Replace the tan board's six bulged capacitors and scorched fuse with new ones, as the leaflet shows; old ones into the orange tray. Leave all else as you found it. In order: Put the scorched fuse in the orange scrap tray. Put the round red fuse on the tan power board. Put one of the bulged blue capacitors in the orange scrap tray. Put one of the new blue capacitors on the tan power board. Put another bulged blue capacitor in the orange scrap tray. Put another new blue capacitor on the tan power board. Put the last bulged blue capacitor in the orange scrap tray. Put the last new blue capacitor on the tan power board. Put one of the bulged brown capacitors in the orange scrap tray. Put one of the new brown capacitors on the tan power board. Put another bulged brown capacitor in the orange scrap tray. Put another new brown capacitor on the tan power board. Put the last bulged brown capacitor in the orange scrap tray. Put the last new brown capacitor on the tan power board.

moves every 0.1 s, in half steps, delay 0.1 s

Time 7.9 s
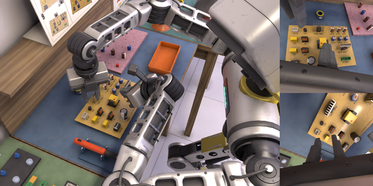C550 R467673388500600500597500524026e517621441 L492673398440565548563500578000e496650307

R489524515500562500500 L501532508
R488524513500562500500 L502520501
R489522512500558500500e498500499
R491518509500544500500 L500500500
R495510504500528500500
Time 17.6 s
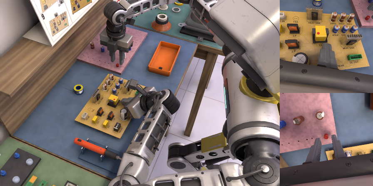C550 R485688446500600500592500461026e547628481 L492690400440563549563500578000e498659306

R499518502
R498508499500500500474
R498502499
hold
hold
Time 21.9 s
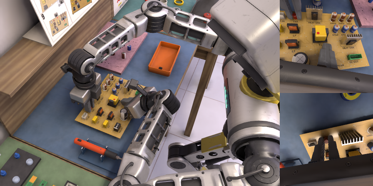C550 R464690392499600500540500592010e515631442 L492690400440563549563500578000e498659306

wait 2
R500516500
R500510500
R500504500
R500498500
hold
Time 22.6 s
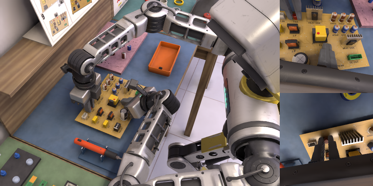C550 R464690392500600500540500592010e515631442 L492690400440563549563500578000e498659306

hold
R500498500500500500510 L501518498
R500494500500500500509 L502522497
R500478500 L502524497
R499462502
R501458506500508500500
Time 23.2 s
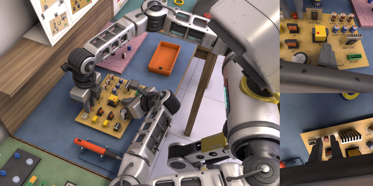C550 R464687392500600500540500592019e516628442 L492690400439562550563500578000e498660305

R506464509500520500507
R516478516498536499500e510476517
R522492524498552499500e517482532
R526500529500562500500
R526502529501564498500
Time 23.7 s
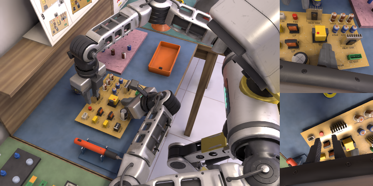C550 R469680397499600500571501570026e519624449 L492690400439562550563500578000e498660305

R526502529501564498500
R526500529500564500500
R526500529500564500500
R526502529498564499500
R526502529498564499500
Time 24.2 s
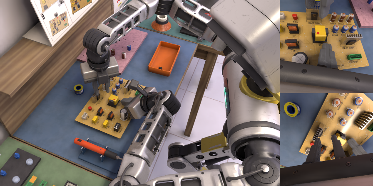C550 R476680404499600500599501517026e525622458 L492690400439562550563500578000e498660305

R528502530500564500500e525484528
R526502529501562498500e524484525
R524506525500558497500
R516520519498542499500
R509532511500526500500
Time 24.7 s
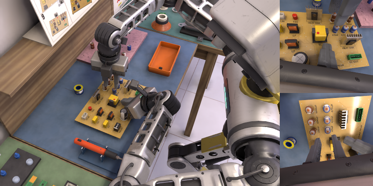C550 R483682411500600500594500465026e531620465 L492690400439562550563500578000e498660305

R504540505500512500500
R500538503
R499524502
hold
hold
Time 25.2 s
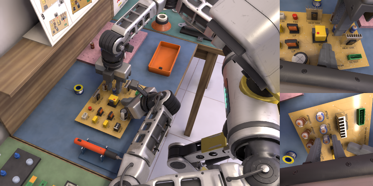C550 R484689412500600500592500460026e530623466 L492690400439562550563500578000e498660305

hold
R498502499500500500474
hold
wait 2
R499496502
R499486502
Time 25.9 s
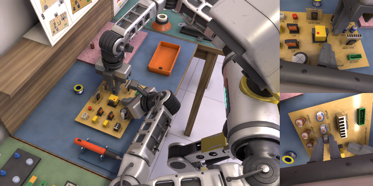C550 R484689412500600500592500460014e530623466 L492690400439562550563500578000e498660305

R499472502
R500460500
R506456505501492498500
R518464516501480498500
R537478527500466500500
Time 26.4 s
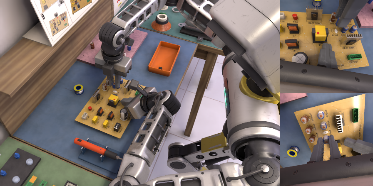C550 R486679413500600500594500466014e533619468 L492690400439562550563500578000e498660305

R554494539500450500500
R563502546500440500500
R567504548500436497500e563510550
R567504548500436497500
R568506546501436498500
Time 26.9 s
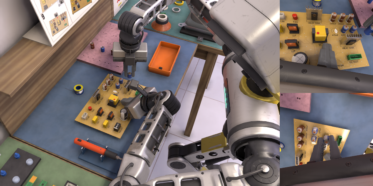C550 R501678424499600500599501514014e549622481 L492690400439562550563500578000e498660305

R568504549501436498500
R568504549501436498500
R567504548501436498500
R567506548501436498500
R565506547500438497500
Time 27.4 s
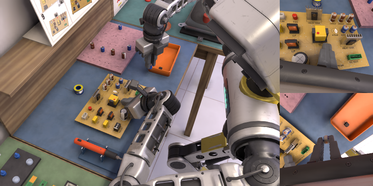C550 R520679437499600500573500568014e571630491 L492690400439562550563500578000e498660305

R561504542500442497500
R547506531501454498500
R528514520500472500500
R512516511500486500500
R502508504501496498500
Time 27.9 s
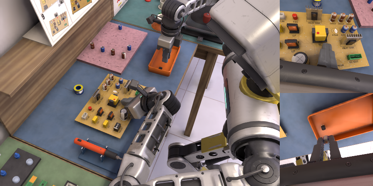C550 R533681446499600500539500592014e586637493 L492690400439562550563500578000e498660305

hold
hold
hold
R499520502 L500520497
R498536503 L498516499
